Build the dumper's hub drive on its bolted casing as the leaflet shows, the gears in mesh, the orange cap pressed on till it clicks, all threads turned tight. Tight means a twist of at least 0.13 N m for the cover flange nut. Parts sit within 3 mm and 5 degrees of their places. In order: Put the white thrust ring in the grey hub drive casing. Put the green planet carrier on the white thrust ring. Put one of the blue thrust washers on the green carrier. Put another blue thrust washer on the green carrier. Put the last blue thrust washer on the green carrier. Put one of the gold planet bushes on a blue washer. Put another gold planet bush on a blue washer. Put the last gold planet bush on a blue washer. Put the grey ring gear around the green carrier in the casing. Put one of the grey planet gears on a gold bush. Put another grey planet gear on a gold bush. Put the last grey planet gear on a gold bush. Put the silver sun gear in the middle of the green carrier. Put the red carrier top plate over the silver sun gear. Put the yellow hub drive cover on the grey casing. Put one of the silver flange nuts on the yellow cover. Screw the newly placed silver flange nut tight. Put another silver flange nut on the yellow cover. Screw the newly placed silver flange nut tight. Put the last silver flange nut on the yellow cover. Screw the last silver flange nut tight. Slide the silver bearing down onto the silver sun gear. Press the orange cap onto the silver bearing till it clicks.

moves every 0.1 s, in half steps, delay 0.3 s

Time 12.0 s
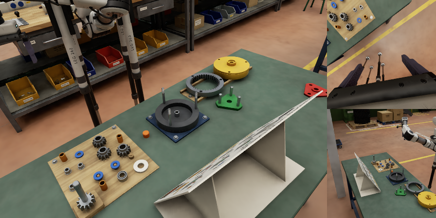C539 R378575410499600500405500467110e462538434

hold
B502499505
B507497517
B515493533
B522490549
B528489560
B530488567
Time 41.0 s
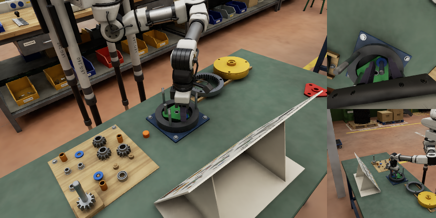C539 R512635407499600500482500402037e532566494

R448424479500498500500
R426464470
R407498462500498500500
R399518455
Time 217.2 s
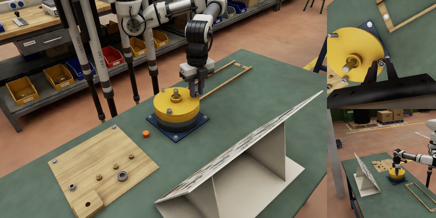C539 R524620418499600500585501552024e552559503

R500500500502380501500
R500500500502384501483e492474498
R500500500500418500500
R500500500500464500500
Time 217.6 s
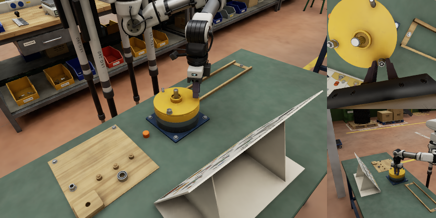C539 R524620418499600500515500599024e550552504

R500500500
hold
hold
R501500498500548500500
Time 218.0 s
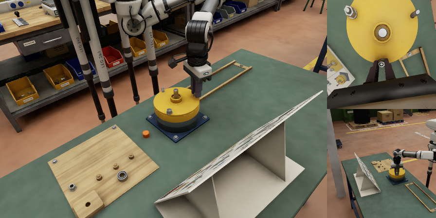C539 R524620418499600500458499591017e549548503

R501500498498598499500
R501500498498620499500
R501500498500620500500
R501500498499620502500e510538501
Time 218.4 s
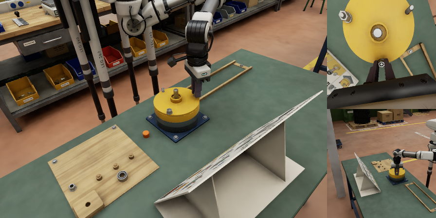C539 R524620418499600500479499598016e549549503

R501500498497622501500
R501500498497622501500
R501500498497622501500
R499500497497622501500
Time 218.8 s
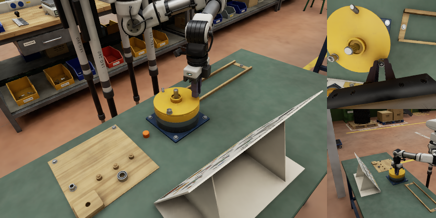C539 R524620418499600501561500580016e551556503

R499500497497622501500e506534500
R499500497499620502500
R499500497499620502500
R499500497499622502500
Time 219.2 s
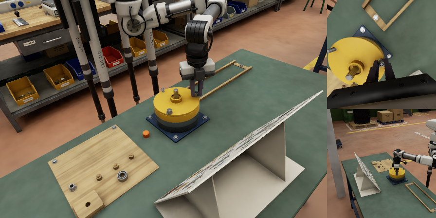C539 R524620418499600500600501494016e553563503

R499500497499622502500
R499500497499622502500
R499502497499622502500e504528501
R499502497499622502500
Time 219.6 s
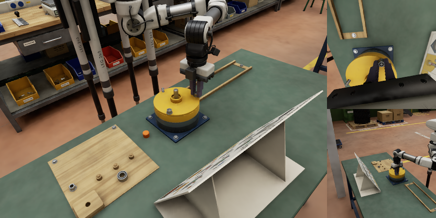C539 R524620418499600500568501427016e553566503

R499502497499622502500
R499502497499622502500
R499502497499622502500
R499502497499622502500e501526496
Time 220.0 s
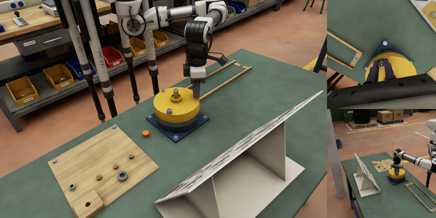C539 R524621418500600500477500403016e554571502

R499502497499620502500
R499502497499620502500
R499502497499614502500
R499502497499574502500
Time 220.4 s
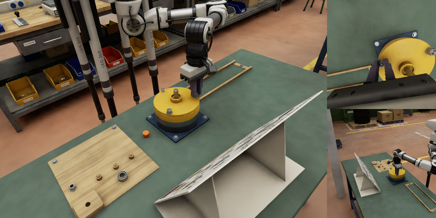C539 R524621418499600500416499446016e554574502

R499500497499530502500
hold
hold
R500500500500500500500
